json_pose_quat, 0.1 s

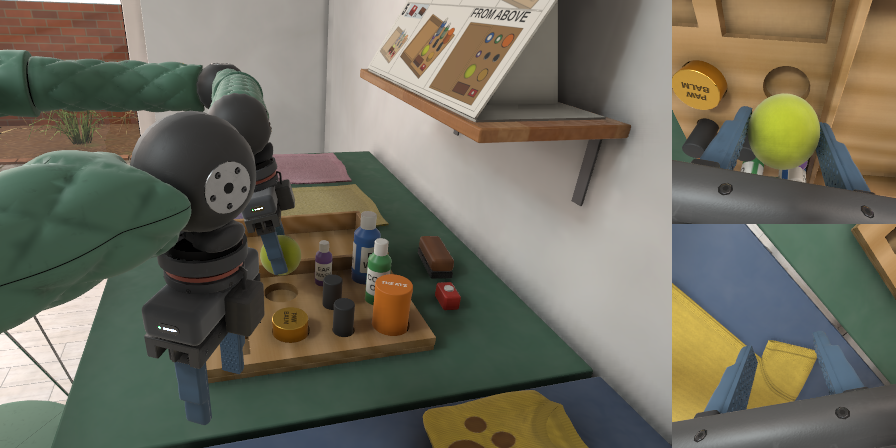R 574 -554 131, 0 0 -100, 50 86 0, 54. L 676 -264 94, 25 -5 -97, 18 98 0, 59. Base. Camera 587 -893 460, 25 86 -44, 97 -25 4
{"right": {"position": [0.574, -0.554, 0.131], "rotation": [0.001, 0.261, 0.965, -0.001], "gripper": 0.054}, "left": {"position": [0.676, -0.264, 0.094], "rotation": [0.129, 0.090, 0.987, -0.011], "gripper": 0.059}, "base": [0.000, 0.000, 0.000]}

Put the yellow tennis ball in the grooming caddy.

{"left": {"position": [0.678, -0.264, 0.075], "rotation": [0.130, 0.090, 0.987, -0.013], "gripper": 0.055}, "base": [0.000, 0.000, -0.001]}
